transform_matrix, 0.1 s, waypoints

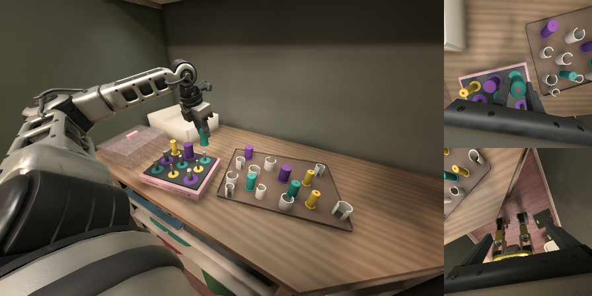R 317 -126 270, 0 0 -100, 0 -100 0, 110. L 404 447 177, 26 -1 -97, -3 -100 0, 30. Base. Head 44 34. Camera 103 62 434, 60 58 -56, 70 -72 0
right matrix: 1.000 0.000 -0.001 0.317 0.000 -1.000 0.000 -0.126 -0.001 0.000 -1.000 0.270; gripper: 0.110
left matrix: 0.966 -0.034 0.255 0.404 -0.032 -0.999 -0.013 0.447 0.256 0.005 -0.967 0.177; gripper: 0.030
base: 0.000 0.000 0.000
head: 0.771 0.591

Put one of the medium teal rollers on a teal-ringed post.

right matrix: 1.000 0.000 -0.001 0.317 0.000 -1.000 0.000 -0.125 -0.001 0.000 -1.000 0.270
left matrix: 0.965 -0.033 0.259 0.402 -0.033 -0.999 -0.004 0.450 0.259 -0.005 -0.966 0.173; gripper: 0.027
head: 0.762 0.595
